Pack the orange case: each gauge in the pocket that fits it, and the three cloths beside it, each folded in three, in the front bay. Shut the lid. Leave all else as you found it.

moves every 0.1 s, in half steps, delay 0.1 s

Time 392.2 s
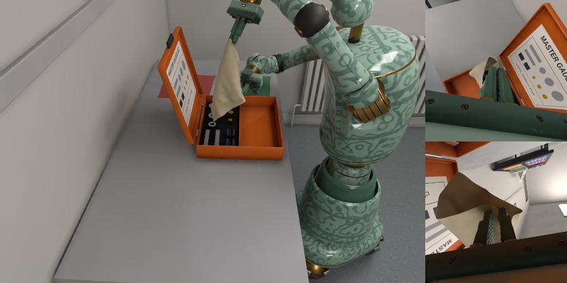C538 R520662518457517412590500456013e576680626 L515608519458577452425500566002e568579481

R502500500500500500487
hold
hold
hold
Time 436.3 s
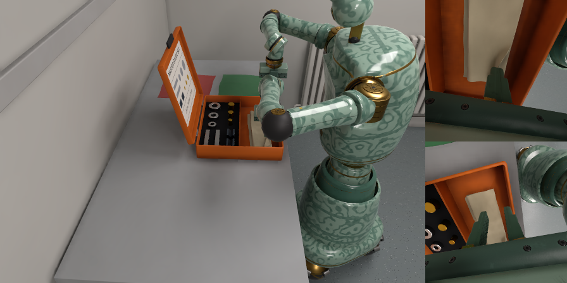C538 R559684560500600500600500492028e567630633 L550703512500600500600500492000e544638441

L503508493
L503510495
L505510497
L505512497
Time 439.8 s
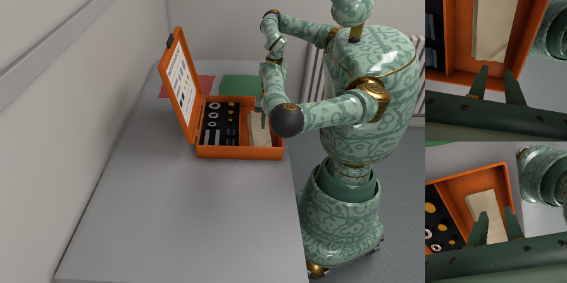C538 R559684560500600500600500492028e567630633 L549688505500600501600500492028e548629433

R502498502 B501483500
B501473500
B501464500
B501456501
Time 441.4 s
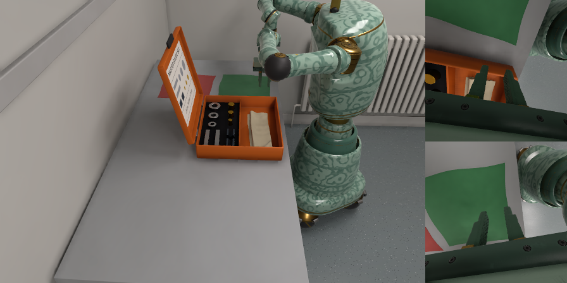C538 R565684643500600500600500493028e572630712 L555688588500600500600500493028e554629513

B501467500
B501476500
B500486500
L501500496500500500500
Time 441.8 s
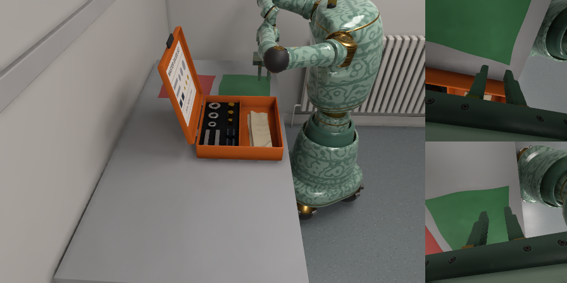C538 R566684655500600500600500493028e573630726 L556688600500600500600500493028e555629527

hold
hold
hold
hold
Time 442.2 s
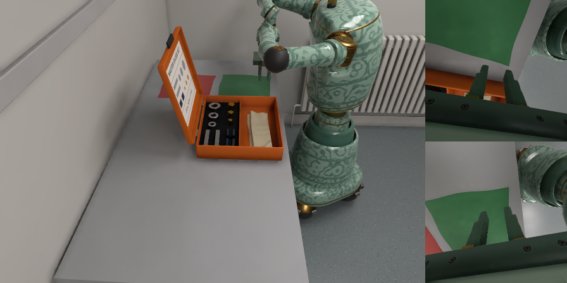C538 R566684655500600500600500493028e573630728 L556688600500600500600500493028e555629528

hold
R500502500 L500502500
R496508501 L496506501
R492514502500502500500 L492512500500502500500
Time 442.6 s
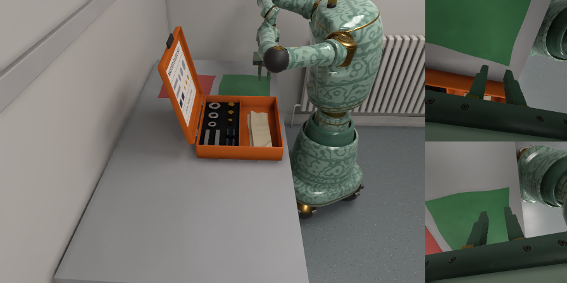C538 R566684655500600500600500493028e573630728 L556688600500600500600500493028e555629528

R488520500 L489516498
R482528502500504500500 L485522499500504500500
R478536502500504500500 L482528500
R472544504500504500500 L478536500500504500500
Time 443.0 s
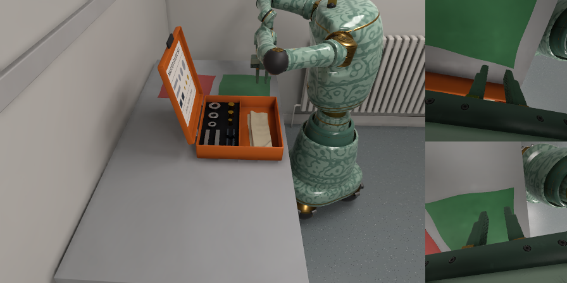C538 R563689656500600500600500491028e573632728 L553692600500600500600500491028e555631528

R470550502500504500500 L473540499500506502500
R470552502500506500500 L473542499500506502500
R472552502500506502500 L475544499500504500500
R478550502 L482542500500504500500
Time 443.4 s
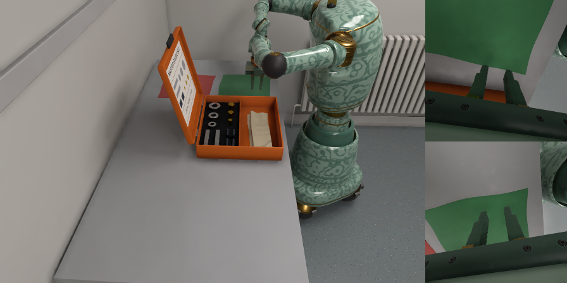C538 R557700656501600500599499487028e572638727 L548701600500600500599500487028e554635529

R486546501 L490540500
R494536501 L498536498
R500530500500502500500 L500530500
R500520500 L500520500
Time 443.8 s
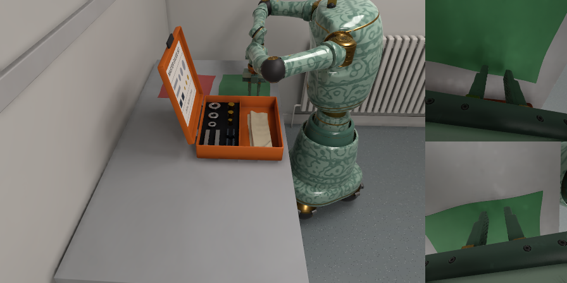C538 R554709656500600500599500486028e572643726 L546709600500600500599500486028e554640530

R502514500 L500514500
R502510500 L502510500
R502508500 L502508500
R500506500 L502506500
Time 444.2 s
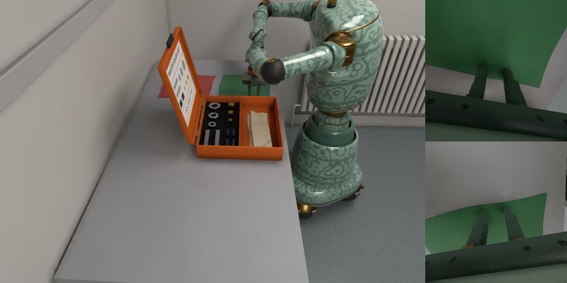C538 R554712656500600500599500485028e572646726 L546713600500600500599500486028e554642530

R500506500 L500506500
hold
hold
hold
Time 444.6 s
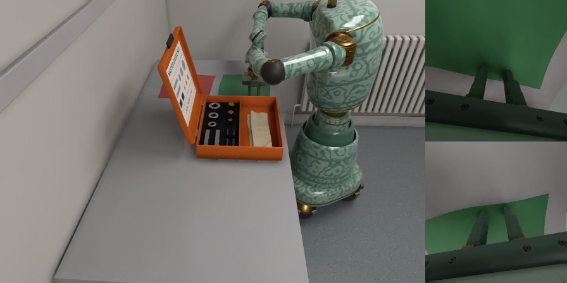C538 R554714656500600500599500486028e572646726 L546713600500600500599500486028e554642530

hold
hold
R500500502
hold
hold
R500498500
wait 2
R500502500
R500504500
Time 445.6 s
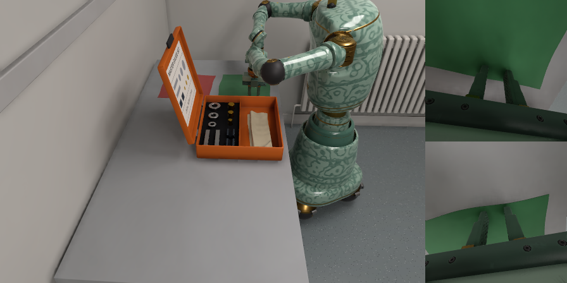C538 R554714657500600500599500486028e572646726 L546713600500600500599500486028e554642530

R500504500
R500504500
hold
hold
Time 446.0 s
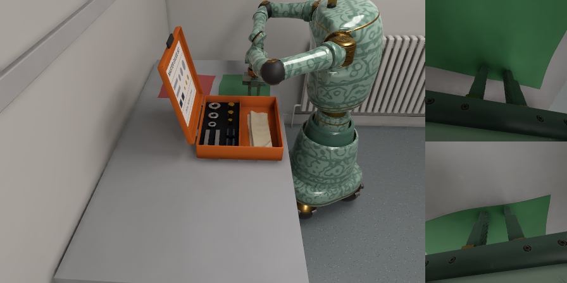C538 R554714657500600500599500486028e572647726 L546713600500600500599500486028e554642530

hold
R500504500500500500497 L502504500500500500497
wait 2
L500504500
R500504500500500502496 L500504500500500500497
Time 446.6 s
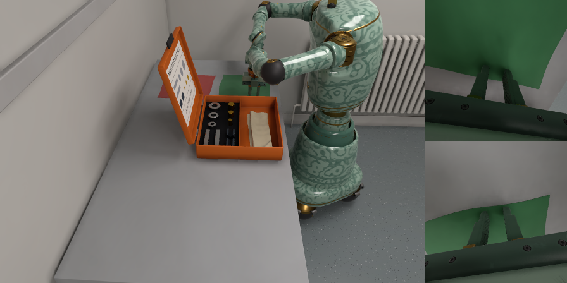C538 R554715657500600500599500486025e572647726 L546713600500600500599500486025e554642530

hold
hold
hold
R500504500500500500497 L500504500500500500496
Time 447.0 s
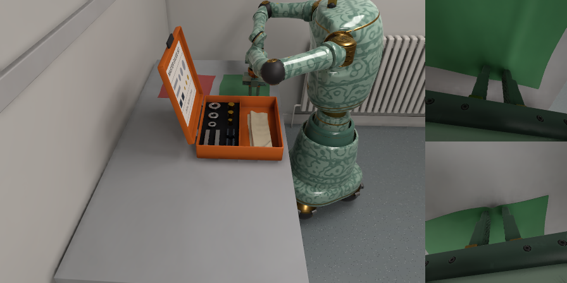C538 R554714657500600500599500486022e572647726 L546713600500600500599500486023e554642530

hold
hold
hold
R500504500500500500496 L500504500500500500495
hold
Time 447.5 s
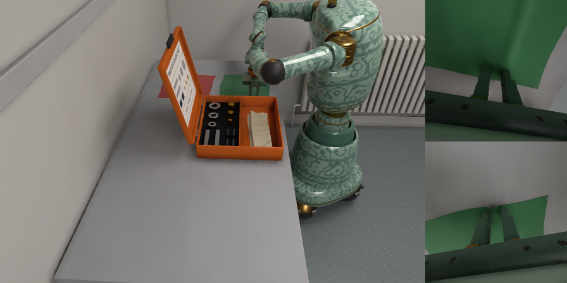C538 R554714657500600500599500486016e572647726 L546713600500600500599500486016e554642530

hold
hold
R500504500500500500496 L500504500500500500496
hold
hold
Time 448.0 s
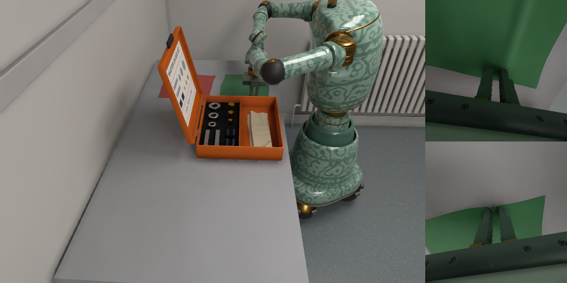C538 R554715657500600500599500486013e572647726 L546713600500600500599500486013e554642530

hold
R500504500500500500496 L500504500500500500497
L500504500500500500497
hold
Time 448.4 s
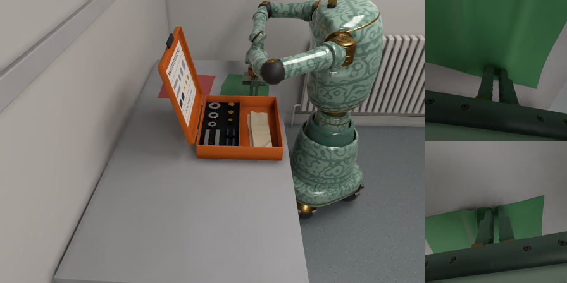C538 R554715656500600500599500486010e572647726 L546713600500600500599500486011e554642530

hold
R500504502500500500497 L500504498500500500497
L500504498500500500504
L500504498500500500490
hold
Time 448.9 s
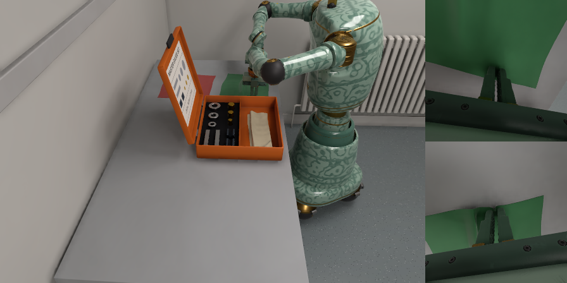C538 R554714656500600500599500486008e572647726 L546713600500600500599500485000e554642530

L500504500500500500508
hold
R500500500 L500500500
hold
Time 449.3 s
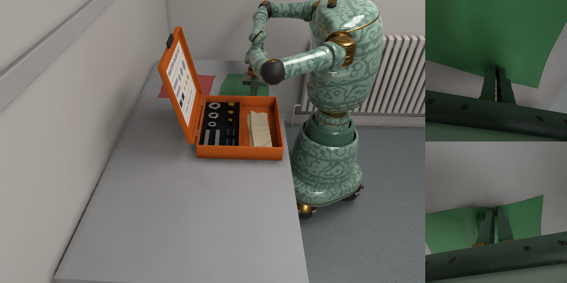C538 R554714656500600500599500486008e572647726 L546713600500600500599500485005e554642530

hold
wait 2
R500500502500500500505 L500498500500500500506
R502498502500500500515 L500498500500500500515
R503498504 L500496500
